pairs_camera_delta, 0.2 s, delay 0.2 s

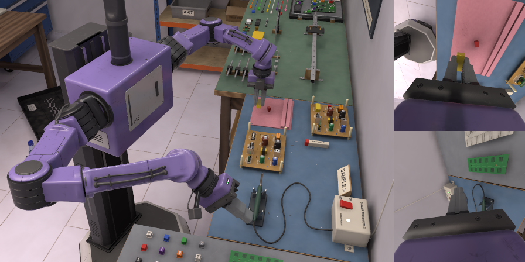R 123 209 1042, 75 61 24, -62 53 58, 0. L 238 -112 1610, 1 80 60, 97 13 -19, 16. Base. Camera 1748, -1 -80 -60

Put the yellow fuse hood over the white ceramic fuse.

R: position x=+0 y=+0 z=+0 rotation rx=+0.0 ry=+0.1 rz=+0.1 | L: position x=-21 y=+42 z=-88 rotation rx=+0.0 ry=-0.1 rz=+0.1 grip=-16
